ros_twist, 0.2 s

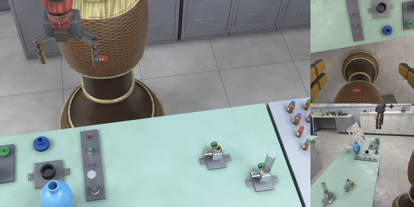R 496 -47 1137, 0 0 -100, 0 -100 0, 132. Camera 1432 159 2202, -59 2 -81, 3 100 0

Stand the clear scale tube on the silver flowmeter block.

twist: {linear: {x: 0.001, y: -0.001, z: -0.002}, angular: {x: 0.00, y: 0.00, z: 0.00}}
gripper: {position: 0.092}
